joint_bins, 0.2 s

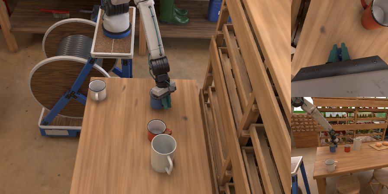R joints 66 37 102 15 22 -29, 529 -645 827, 22 -27 -94, -77 -64 0, 13. Camera 394 -1707 2012, 2 69 -73, 100 1 3

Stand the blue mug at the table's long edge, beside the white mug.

139 124 126 130 135 124 0
